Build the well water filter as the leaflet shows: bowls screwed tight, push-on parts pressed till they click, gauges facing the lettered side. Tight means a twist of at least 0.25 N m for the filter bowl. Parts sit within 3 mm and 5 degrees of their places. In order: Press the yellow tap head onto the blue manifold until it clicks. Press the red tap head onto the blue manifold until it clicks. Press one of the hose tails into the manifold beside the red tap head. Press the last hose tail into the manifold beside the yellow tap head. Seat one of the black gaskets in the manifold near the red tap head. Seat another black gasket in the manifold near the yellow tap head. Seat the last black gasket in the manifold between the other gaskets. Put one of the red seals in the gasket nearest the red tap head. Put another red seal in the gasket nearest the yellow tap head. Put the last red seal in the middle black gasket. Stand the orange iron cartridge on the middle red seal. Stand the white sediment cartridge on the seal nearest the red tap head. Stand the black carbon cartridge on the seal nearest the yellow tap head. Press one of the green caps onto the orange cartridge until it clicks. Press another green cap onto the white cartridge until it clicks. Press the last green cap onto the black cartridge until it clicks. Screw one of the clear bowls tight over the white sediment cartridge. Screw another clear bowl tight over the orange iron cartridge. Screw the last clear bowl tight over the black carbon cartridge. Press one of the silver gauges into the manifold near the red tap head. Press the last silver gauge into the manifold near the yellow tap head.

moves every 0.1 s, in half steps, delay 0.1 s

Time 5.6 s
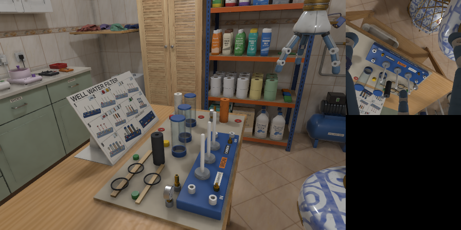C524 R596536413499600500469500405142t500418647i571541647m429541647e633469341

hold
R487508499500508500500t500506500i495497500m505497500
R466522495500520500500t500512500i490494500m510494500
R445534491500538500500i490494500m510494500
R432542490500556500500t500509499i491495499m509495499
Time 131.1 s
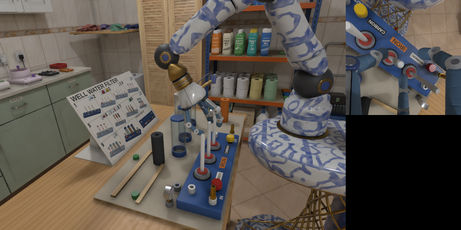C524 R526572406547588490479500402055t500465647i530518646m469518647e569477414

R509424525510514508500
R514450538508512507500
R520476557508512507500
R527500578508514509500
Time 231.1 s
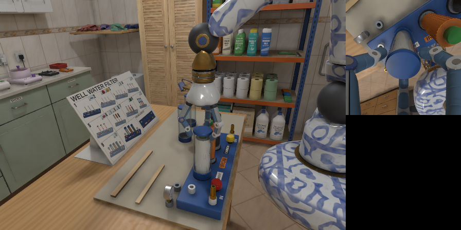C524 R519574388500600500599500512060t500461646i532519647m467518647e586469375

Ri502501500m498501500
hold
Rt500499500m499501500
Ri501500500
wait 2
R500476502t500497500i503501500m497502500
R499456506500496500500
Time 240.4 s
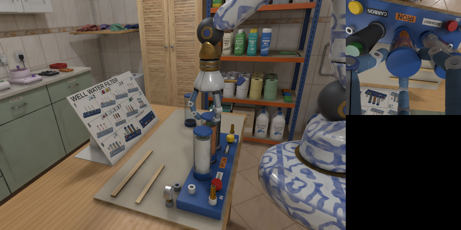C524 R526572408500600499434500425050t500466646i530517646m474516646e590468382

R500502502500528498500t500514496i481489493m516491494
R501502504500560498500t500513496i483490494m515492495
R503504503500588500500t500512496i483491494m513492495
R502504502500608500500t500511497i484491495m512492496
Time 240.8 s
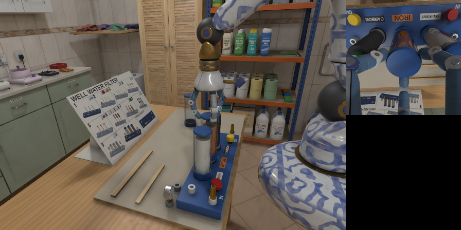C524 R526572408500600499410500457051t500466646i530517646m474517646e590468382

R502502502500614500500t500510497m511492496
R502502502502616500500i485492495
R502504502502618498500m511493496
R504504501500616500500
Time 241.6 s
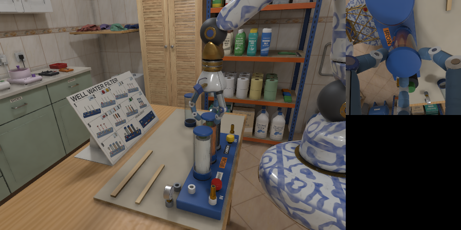C524 R527572408499600500473500596051t500466646i530517646m474516646e591468381

R502502498502616500500
R502502498502616500500
R500504498500618500500
R500504498500618500500
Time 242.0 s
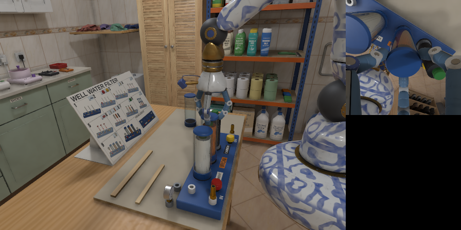C524 R527572407499600501565500576051t500466646i530518646m473516646e591468380

R500504498502616500500
R498504498502614498500
R498502498500596498500
R500502500500574500500
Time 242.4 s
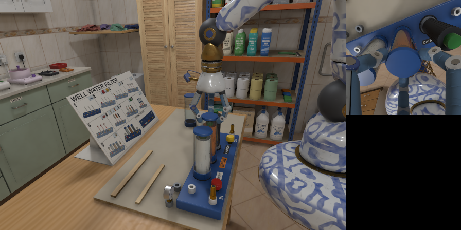C524 R526572407500600501599500515051t500466646i530518646m473516646e590468380

R500504500500542500500
R500504500500516500500
hold
hold
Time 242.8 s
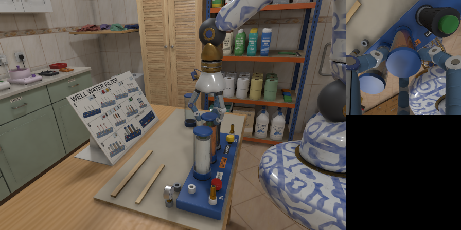C524 R526572407500600501600500497051t500466646i530518646m473516646e591468380

R500502500t500507498i490494497m509495497
R500500500t500502499i496498499m503498499
Rt500499500i501500500m499500500
R500498500500496498500t500499500i501501500m499501500
R501496504500472498500t500498500i502501500m499501500
R499496506498444500500t500498500i502501500m498501500
R499494504498418500500t500497500i503501500m498502500
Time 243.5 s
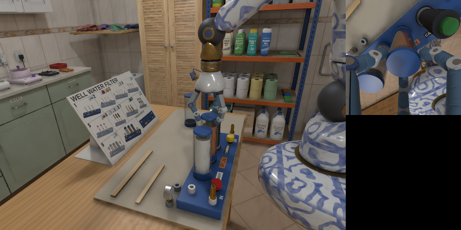C524 R526572407501600501599499511056t500463646i531519646m470517647e590468380

R498494502500400500500i501501500m498502500
R500496500500390500500t500499500
R500498500498390500500
R500500500498390500500i501500500m498501500
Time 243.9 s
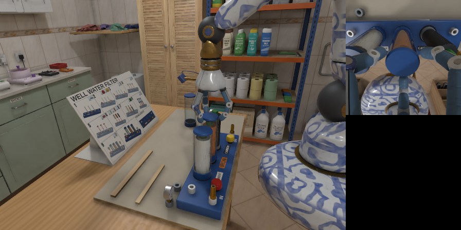C524 R526571408500600501564499577061t500461646i533520646m468519647e591468380

R500500500498390500500t500499500
R500500500500388500500
R500500500500390500500m499500500
R500500500498390500500
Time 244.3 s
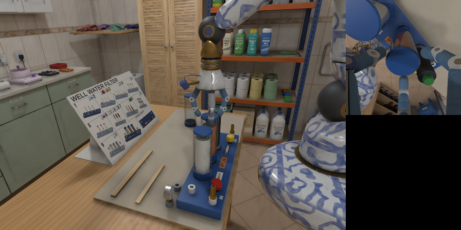C524 R526571408500600501485499599063t500461646i534520646m466520647e591468381

R500500500498390500500
R500500500500390500500
R500500502500390500500
R500500502498390500500
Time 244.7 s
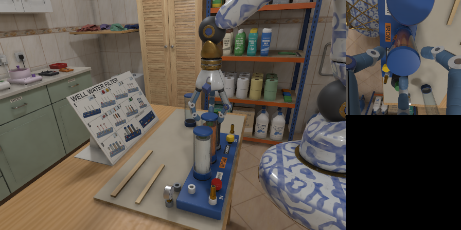C524 R526571408500600500417500555063t500460646i534520646m466520647e591468381

R500500500498390500500
R500500498500388500500
R500500500500388500500
R500500502500390500500
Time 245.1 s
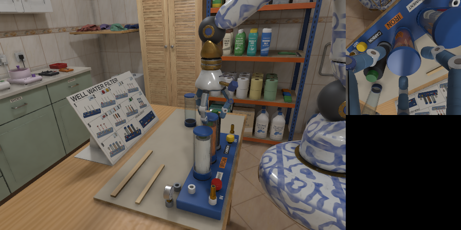C524 R526571408500600500403500475063t500460646i534520646m466520647e591468381

R500500500500390500500
R500498498500390500500
R500498500500390500500
R500500500498390500500
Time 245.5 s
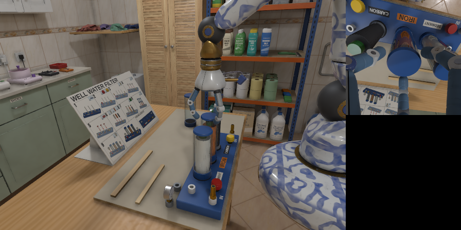C524 R526571408500600500454500411063t500460646i534520646m466520647e591468381

R500500500498390500500
R500502500500390500500
R500504500500392500500t500502500i498498500m502498500
R500506500500408500500t500505500i496497500m504497500
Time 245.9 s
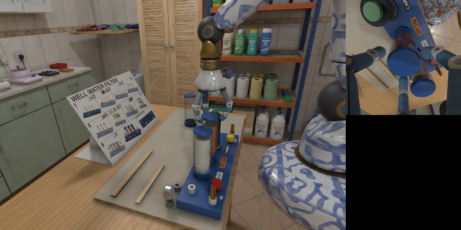C524 R526571408501600500536500407063t500460646i534520646m466520647e590468382

R500506500500434502500
R500502500500488502500t500504500i496498500m504498500
R500500500500542500500t500504500i496498500m500501500
R500500502500580500500t500501500i500501500
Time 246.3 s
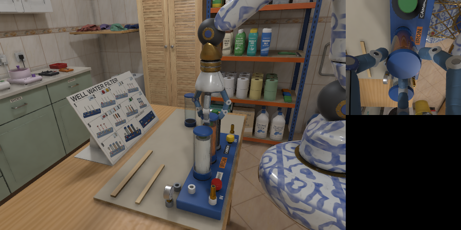C524 R526572408500600500561500421055t500465646i531517646m469518647e590468382

R500500502500602500500t500503499i495498499m506495498
R500500500500608500500t500507498i490495497m512491496
R500500500500610500500t500510497i485492495m516490495
R500500500500610500500t500510497m514492495
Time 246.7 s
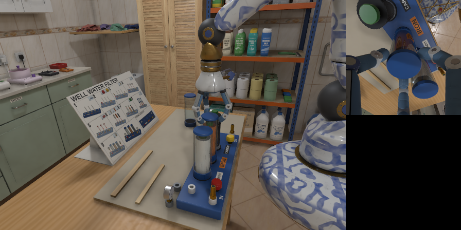C524 R526572408500600500480500402052t500467646i530516646m470518646e590468381

R500500500500610498500m513492496
R500500500500610498500
R498500500502610500500
R500500500502610500500
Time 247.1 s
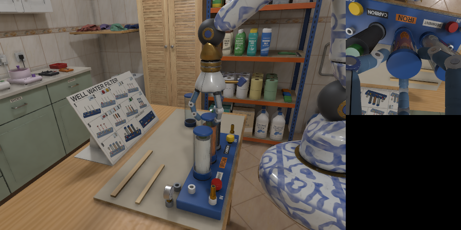C524 R526572408500600499419500441052t500467646i530516646m471518646e590468381

R500500502500608500500
R498500502500608500500
R498500502500608500500
R500500502500610500500
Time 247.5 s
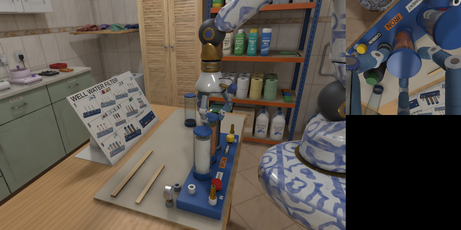C524 R526573407500600500402500519051t500467646i531515646m471517646e590468381

R500500502502610500500
R500500502502610500500
R500500502500610500500
R500500502500608500500
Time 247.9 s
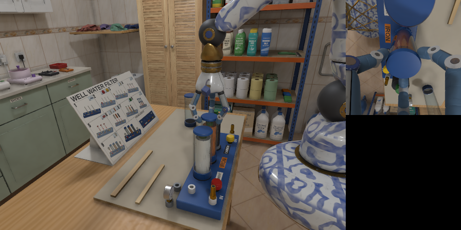C524 R526573407499600500448500586051t500467646i531515646m471517646e590468381

R500500502500608500500i484495495
R500500502502608500500
R500500502502610498500
R500500502500610500500
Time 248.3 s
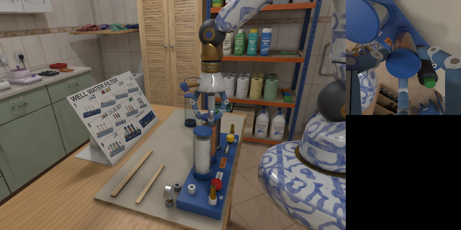C524 R526573407500600501528500596051t500466646i530515646m471516646e590468381

R500500502500608500500
R502500502502608500500
R502500502502606500500
R502500502500592500500i487494496
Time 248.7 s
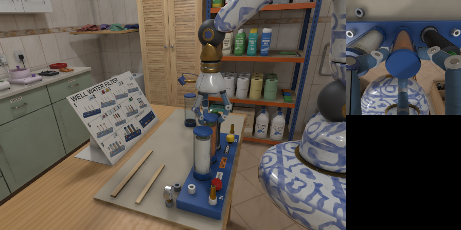C524 R526573408500600501590500544051t500466646i529516646m470516646e590468381

R500500502500570500500
R500500502500538500500
R502500502500512500500
hold
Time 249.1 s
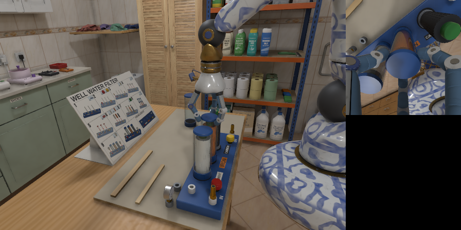C524 R526573408500600500600500503051t500467646i529516646m470516646e590468381

hold
R500498502t500505498i493497498m507497498
R500496502t500501500i499500500m501500500
Rt500499500i501500500m499500500
R502496500500496500500t500498500i502501500m499501500
R502496500500472500500t500498500i502501500m499501500
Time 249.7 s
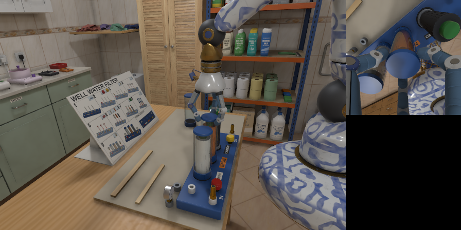C524 R526573408500600500600500503055t500465646i530516646m468517647e590468380

R500498500500444500500t500498500i502502500m498502500
R500498500500420500500t500497500i502502500
R500496500500400500500t500498500i502501500
R500496500500392500500t500499500i502501500
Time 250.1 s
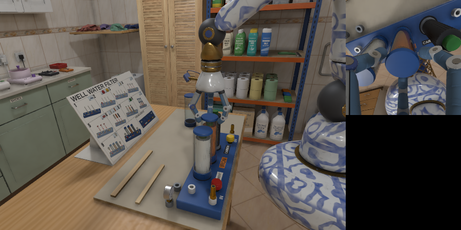C524 R526572408500600500587500549060t500462646i532518646m466519647e591468380

R500498500500392500500
R500500500500392500500i501501500
R500500500498392500500t500499500m500501500
R500500500498390500500i500501500
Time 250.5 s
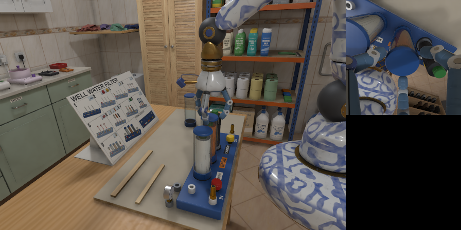C524 R526572408499600501523499597062t500461646i534519646m466519647e591468381

R500500500500392500500
R500498500500392500500
R500498500500392500500
R500500500500390500500
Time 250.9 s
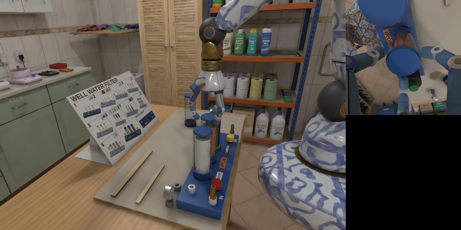C524 R526571408499600500436499576063t500460646i534519646m466520647e591468381

R500500500498392498500
R500500500498392498500
R500500500500392500500
R500500500500390502500
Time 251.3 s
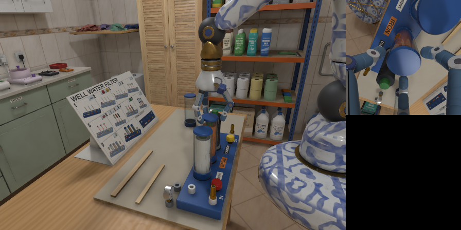C524 R526572408500600499401500515063t500460646i534519646m466520647e591468381

R500500500500392500500
R500500500500392500500
R500500500498392500500
R500498500498392500500
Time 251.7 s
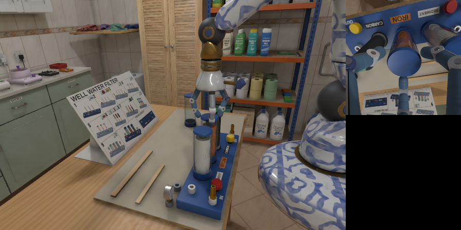C524 R526572408500600500422500437063t500460646i534519646m466520647e591468381

R500500500500392500500
R500500500500390500500
R500500500500390500500
R500502500500392500500
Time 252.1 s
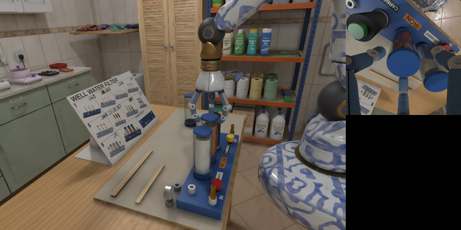C524 R526572408501600500505500400063t500460646i534519646m466520647e590468381

R500504500500396500500t500502500i498499500m503498500
R500504500498410500500t500505500i496498500m505497500
R500504500498436500500
R500504500500488502500t500504500i496498500m505497500
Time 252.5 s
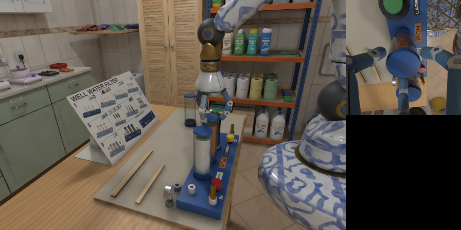C524 R526572408501600500562499421057t500463646i532518646m469518647e590468382

R500502502502542502500t500504500i496498500m500500499
R502500502502580500500t500499500i500500501m501499499
R500500500500602498500t500504499i495497499m507494498
R500500500500608500500t500507498i490494497m513490496
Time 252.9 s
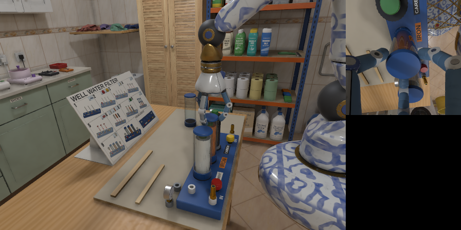C524 R526573407501600500519500402054t500465646i530517647m469519647e590468382

R500500502500610500500t500511497i486492495m516490495
R500500502500610500500
R500500502500608500500
R500500502502608500500i486493495m514489495
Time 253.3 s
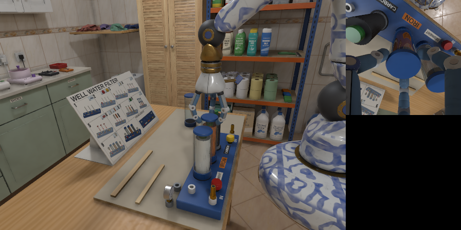C524 R526573407500600500449500414051t500467646i529516647m471519646e590468381

R500500502502610498500m513489495
R500500502500610500500
R500500502500610500500
R500500502500610500500
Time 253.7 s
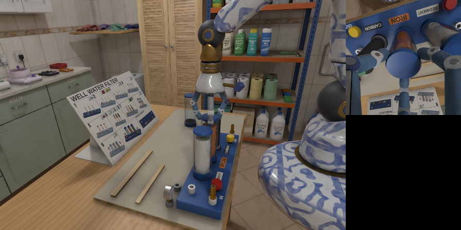C524 R526573407500600500402500480051t500467646i529516646m471518646e590468381

R500500502500610500500
R502500502500610500500
R502500502502608500500i486495495
R502500502502608500500
